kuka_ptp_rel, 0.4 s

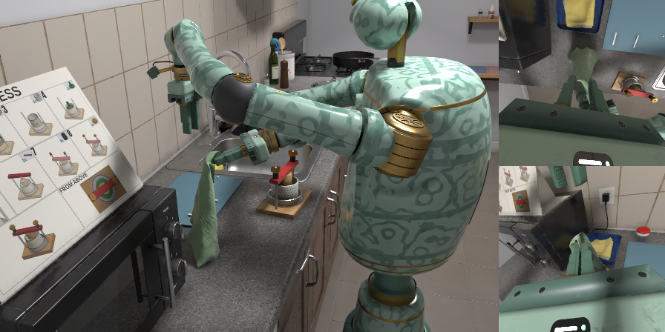R joints 75 21 -90 129 32 -103 114, 453 35 263, 88 39 -28, 40 -92 0, 2. L joints 110 12 -85 67 149 -131 93, 513 56 358, 1 0 -100, -22 -98 0, 27. Torso joints 431. Base. Camera 128 1126 726, 20 -90 -39, -98 -21 -4

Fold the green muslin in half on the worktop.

R: PTP_REL {A1 2.41, A2 2.08, A3 1.40, A4 1.33, A5 4.71, A6 2.85, A7 -2.89}
R: GRIP(0.4)
L: PTP_REL {A1 0.41, A2 4.48, A3 2.56, A4 3.81, A5 0.72, A6 -2.54, A7 -6.43}
L: GRIP(27.1)
